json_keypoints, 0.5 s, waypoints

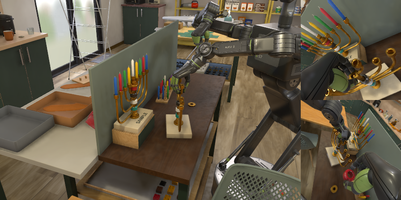R 406 -162 1171, -5 15 -99, 97 26 -1, 16, tips 15 25 124, 16 67 125, 7 45 63, -10 43 56, -22 42 51. L 626 -1 1036, 5 5 -100, -91 41 -3, 15, tips 16 -30 125, 22 -60 125, 3 -59 125, -12 -53 121, -28 -57 110. Base. Camera 1203 969 1542, -36 -82 -45, -92 40 0
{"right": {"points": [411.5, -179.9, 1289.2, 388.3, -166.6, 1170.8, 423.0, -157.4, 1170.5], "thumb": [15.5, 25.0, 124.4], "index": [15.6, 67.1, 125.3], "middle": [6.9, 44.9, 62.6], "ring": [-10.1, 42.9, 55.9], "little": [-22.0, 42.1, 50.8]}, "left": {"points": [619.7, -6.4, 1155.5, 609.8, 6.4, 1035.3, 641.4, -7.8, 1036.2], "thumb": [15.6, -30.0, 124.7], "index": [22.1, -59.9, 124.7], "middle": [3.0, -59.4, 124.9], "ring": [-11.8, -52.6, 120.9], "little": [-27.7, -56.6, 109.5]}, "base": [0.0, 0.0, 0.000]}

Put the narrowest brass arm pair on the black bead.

{"right": {"points": [411.3, -180.4, 1289.3, 395.5, -165.1, 1170.9, 415.5, -159.8, 1170.8], "thumb": [16.9, 41.1, 120.4], "index": [17.9, 49.5, 120.2], "ring": [-10.2, 43.2, 55.8], "little": [-21.7, 42.1, 50.7]}, "left": {"points": [619.5, -6.5, 1119.6, 616.1, 3.4, 999.6, 634.5, -4.8, 1000.1], "thumb": [18.9, -60.2, 112.6], "index": [20.2, -42.3, 117.0], "middle": [4.1, -47.9, 119.3], "ring": [-12.2, -51.0, 120.0], "little": [-27.6, -57.4, 109.5]}}
